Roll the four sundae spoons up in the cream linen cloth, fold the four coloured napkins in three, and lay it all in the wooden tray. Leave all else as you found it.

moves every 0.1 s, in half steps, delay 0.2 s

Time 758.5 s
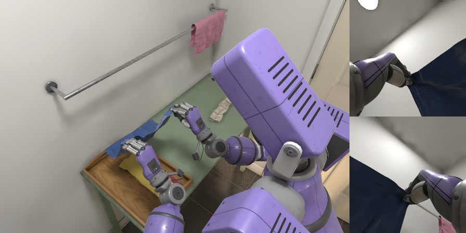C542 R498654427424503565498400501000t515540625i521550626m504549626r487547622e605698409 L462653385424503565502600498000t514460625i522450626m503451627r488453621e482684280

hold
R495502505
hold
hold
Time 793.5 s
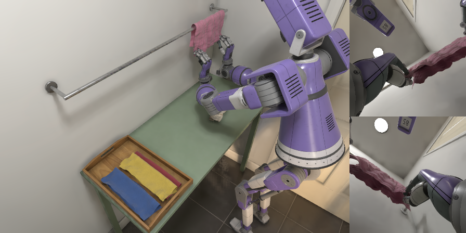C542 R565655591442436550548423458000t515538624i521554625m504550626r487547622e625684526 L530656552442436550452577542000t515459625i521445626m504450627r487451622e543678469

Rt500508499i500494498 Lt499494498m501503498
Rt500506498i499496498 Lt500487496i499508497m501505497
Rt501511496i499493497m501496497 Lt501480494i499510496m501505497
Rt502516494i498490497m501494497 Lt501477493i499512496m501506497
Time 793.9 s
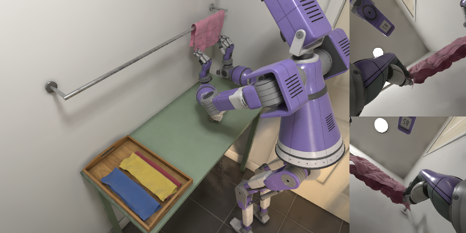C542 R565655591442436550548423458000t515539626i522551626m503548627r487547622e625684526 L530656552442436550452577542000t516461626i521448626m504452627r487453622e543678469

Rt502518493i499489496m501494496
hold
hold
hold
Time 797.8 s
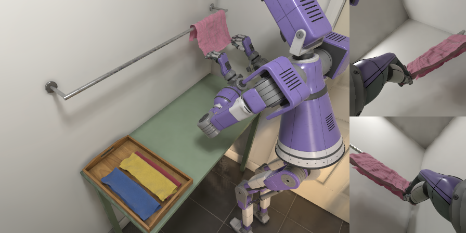C542 R581653579424503565498400502000t515542624i522551626m504549626r487547622e669705501 L544653536425503566502600498000t516458626i523447626m505451627r487453622e538689443

hold
hold
hold
hold
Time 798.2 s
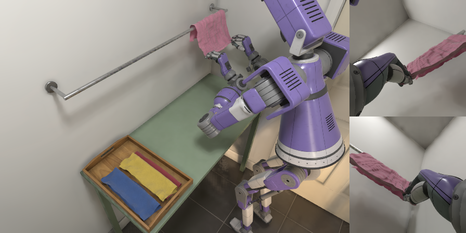C542 R581653579424503565498400502000t515542624i522551626m504549626r487547622e669705502 L544653536425503566502600498000t516458626i523447626m505451627r487453622e538689443

B499500500
B492499500
B478497500
R505496497500500500500 B462495499
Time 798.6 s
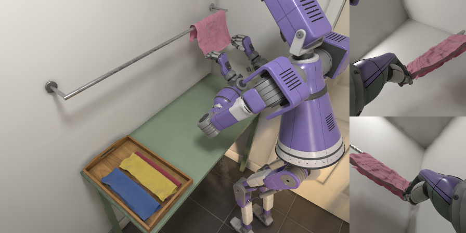C542 R581654579424503565498400502000t515542624i522551626m504549626r487547622e669705501 L545654536425503566502600498000t516458626i523447626m505451627r487453622e538689443

R510494492 B451493499
L507496492500500500500 B445492499
B445492499
B451493498
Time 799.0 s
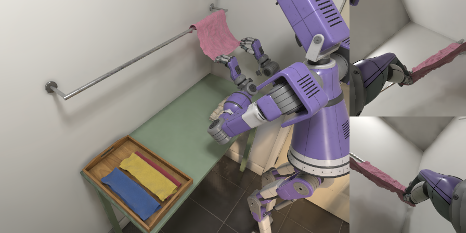C542 R594653566425503566498400502000t515542624i522551626m504549626r487547622e679705491 L557653524425503566502600498000t516458626i523447626m505451627r487453622e548689433

B460494499
B473496499
hold
hold
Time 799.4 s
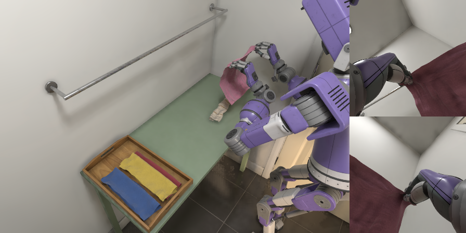C542 R610653552425503566498400502000t515542624i522551626m504549626r487547622e695705476 L573653510425503566502600498000t516458626i523448626m505451627r487453622e564689418

hold
hold
hold
hold
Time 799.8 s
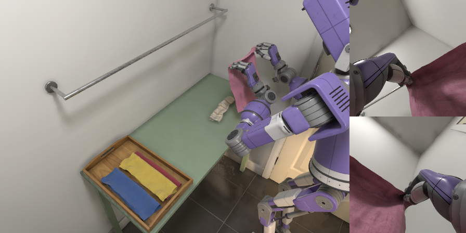C542 R610654552425504566497400502000t515542624i522551626m504549626r487547622e697705474 L572654510425504566503600498000t516458626i523448626m505451627r487453622e566689416

hold
hold
hold
hold
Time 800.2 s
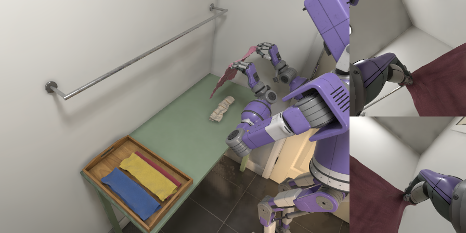C542 R610653552425503566497400502000t515542624i522551626m504549626r487547622e697705474 L573654510425503566503600498000t516458626i523448626m505451627r487453622e565689416

hold
hold
hold
hold
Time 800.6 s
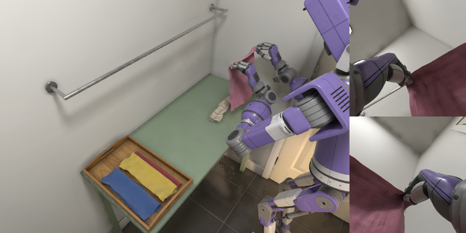C542 R610653552425503566498400502000t515542624i522551626m504549626r487547622e697705474 L573653509425503566503600498000t516458626i523448626m505451627r487453622e566689416

hold
hold
hold
hold
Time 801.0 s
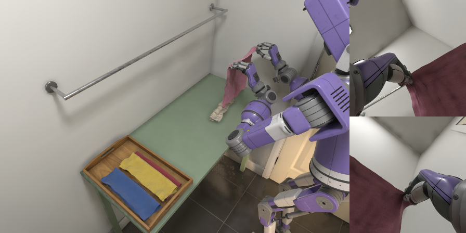C542 R610653552425503566498400502000t515542624i522551626m504549626r487547622e697705474 L573653509425503566503600498000t516458626i523448626m505451627r487453622e566689416

hold
hold
hold
hold
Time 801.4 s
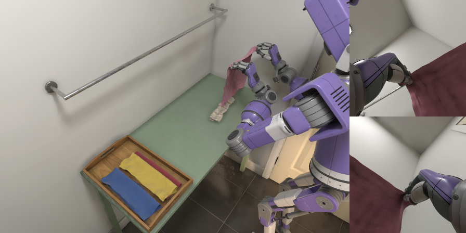C542 R610653552425503566498400502000t515542624i522551626m504549626r487547622e697705474 L573653509425503566503600498000t516458626i523448626m505451627r487453622e566689416

hold
hold
hold
hold
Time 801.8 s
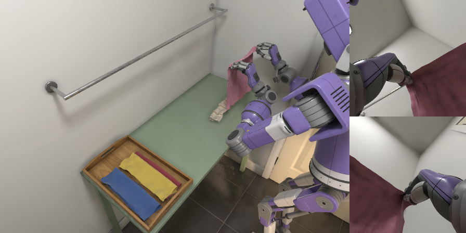C542 R610653552425503566498400502000t515542624i522551626m504549626r487547622e697705474 L573653509425503566503600498000t516458626i523448626m505451627r487453622e566689416

hold
B502501503
B504502510
B507504519
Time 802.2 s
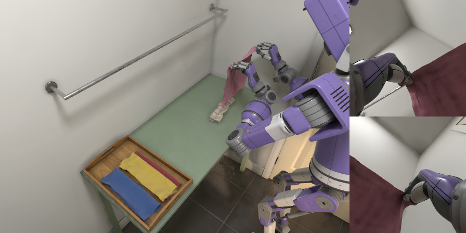C542 R610653552425503566498400502000t515542624i522551626m504549626r487547622e697705474 L573653509425503566503600498000t516458626i523448626m505451627r487453622e566689416

B510507528
B513509536
B516511544
B518512551
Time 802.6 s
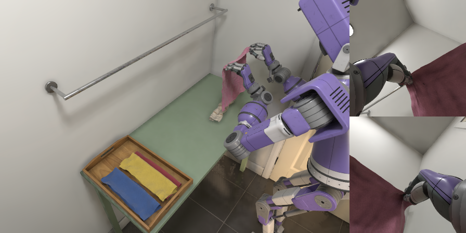C542 R598653550421503561497400502000t515542624i522551626m504549626r487547622e691705477 L564653505421503561503600498000t516458626i523447626m505451627r487453622e563689413

B520514558
B522515563
B524517569
B526518573
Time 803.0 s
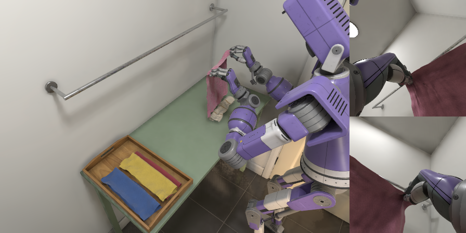C542 R568653542412503548497400502000t515542624i522551626m504549626r487547622e673705484 L541653492412503548503600499000t516458626i523447626m505451627r487453622e556689401

Lt501480493 B527520577
B528520579
B528521583
B529521584
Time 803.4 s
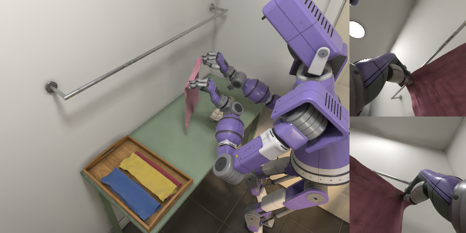C542 R529654522404503527497400501000t515542624i522551626m504549626r487547622e645705489 L514654468404503527503600499000t516458626i523448626m505452626r487453622e548689383

B529521584
B528520581
B527520578
B526519576
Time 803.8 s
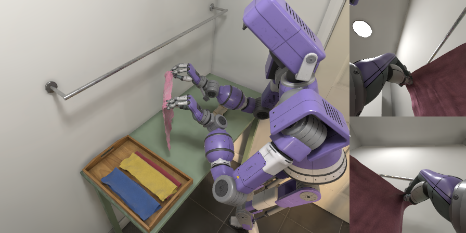C542 R491654490400503502497400500000t515542624i522551626m504549626r487547622e612705488 L490654434400504502504600500000t516458626i523448626m505452626r487453622e545689361

B525518572
B524517568
B523516564
B520514558
